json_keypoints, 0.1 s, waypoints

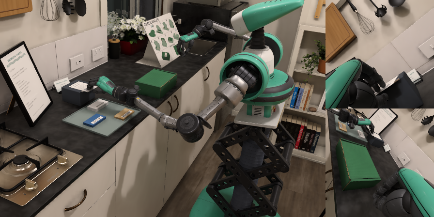R 484 -209 1049, 14 18 -97, 62 75 22, 0, tips 15 41 124, 21 51 126, 4 50 124, -12 51 122, -28 52 110. L 722 320 977, 85 2 -53, -53 0 -85, 10, tips 15 -33 124, 21 -59 125, 4 -58 125, -12 -57 122, -27 -59 109. Base. Camera -172 1481 1631, 37 -81 -46, -90 -44 6
{"right": {"points": [467.3, -230.3, 1166.4, 477.4, -216.5, 1047.2, 489.8, -201.5, 1051.6], "thumb": [14.6, 41.4, 123.7], "index": [21.2, 51.2, 125.7], "middle": [3.6, 49.7, 124.5], "ring": [-12.2, 51.3, 122.0], "little": [-27.7, 52.5, 109.6]}, "left": {"points": [620.0, 317.9, 1040.8, 713.6, 319.9, 964.3, 729.7, 319.8, 989.9], "thumb": [15.4, -33.2, 124.2], "index": [20.8, -59.4, 125.2], "middle": [4.1, -57.6, 125.2], "ring": [-12.2, -56.9, 121.6], "little": [-27.4, -58.8, 109.3]}, "base": [0.0, 0.0, 0.000]}

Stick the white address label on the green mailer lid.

{"right": {"points": [467.0, -230.6, 1166.1, 477.0, -216.8, 1046.9, 489.4, -201.7, 1051.3], "thumb": [15.3, 43.5, 123.1], "index": [21.5, 48.7, 124.8], "middle": [3.7, 49.4, 124.3], "ring": [-12.2, 51.2, 122.0], "little": [-27.7, 53.3, 109.6]}, "left": {"points": [620.2, 317.9, 1041.5, 715.4, 320.2, 967.5, 727.6, 320.1, 986.8], "thumb": [15.4, -36.4, 124.2], "index": [20.8, -55.4, 125.2], "middle": [4.1, -52.5, 125.2], "ring": [-12.2, -51.9, 121.6], "little": [-27.4, -53.8, 109.3]}, "base": [0.3, 0.0, 0.000]}
